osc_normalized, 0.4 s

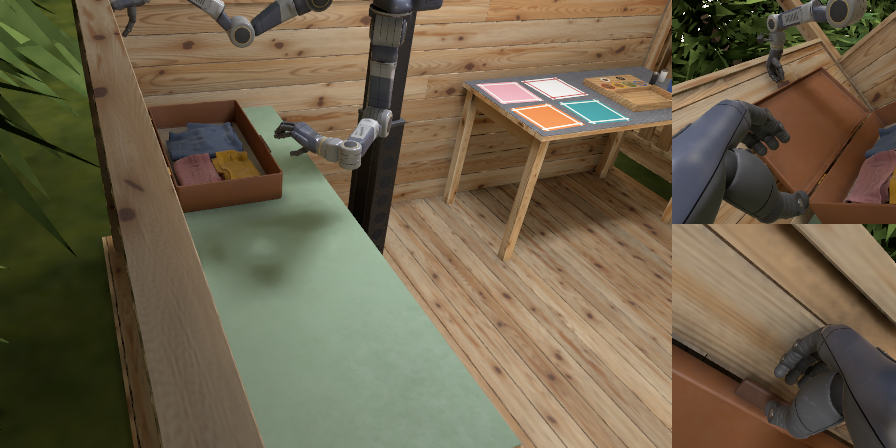R 742 -364 532, 27 -5 -96, 94 -17 28, 26, tips 15 26 124, 21 67 125, 4 67 125, -12 68 122, -28 71 110. L 410 194 322, 32 -70 -64, -27 58 -77, 55, tips 15 -12 124, 21 -82 125, 4 -82 125, -12 -82 121, -27 -81 111. Base. Camera 1227 1591 1165, -49 -66 -58, -83 54 9

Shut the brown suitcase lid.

[0.004, 0.003, -0.051, 0.000, 0.002, 0.013, 0.47, 0.000, 0.000, 0.000, 0.000, 0.000, 0.000, 0.000, 0.000, 0.000, 0.000, 0.000, 0.000, 0.000, 0.000, 0.000, 0.000, 0.000, 0.000, 0.000, 0.000, 0.000, -0.16, 0.000, 0.000, 0.000, 0.000, 0.000, 0.000, 0.000, 0.000, 0.000, 0.000, 0.000, 0.000, 0.000, 0.000, 0.000, 0.000, 0.000, 0.000]
